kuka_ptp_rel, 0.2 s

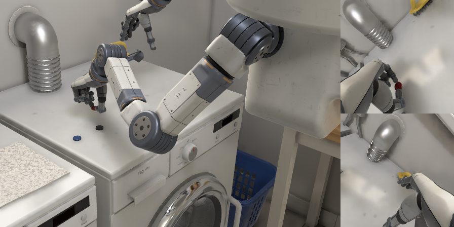R joints 102 22 -99 94 -115 74 -103, 524 -16 1026, 0 0 -100, 100 0 0, 96, tips 15 -12 123, 21 106 124, 4 106 125, -13 107 122, -28 104 102. L joints 26 28 -22 101 25 -78 18, 511 179 875, 1 1 -100, -99 13 0, 10, tips 17 -27 107, 18 -59 108, 7 -45 65, -10 -42 58, -22 -41 52. Torso joints 591. Camera -364 964 1472, 54 -70 -46, -78 -63 4

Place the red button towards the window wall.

R: PTP_REL {A1 -0.01, A2 -0.04, A3 0.00, A4 -0.05, A5 0.00, A6 0.00, A7 -0.01}
L: PTP_REL {A1 1.30, A2 0.19, A3 0.90, A4 -6.00, A5 1.29, A6 3.89, A7 -2.43}
L: GRIP(0.0)
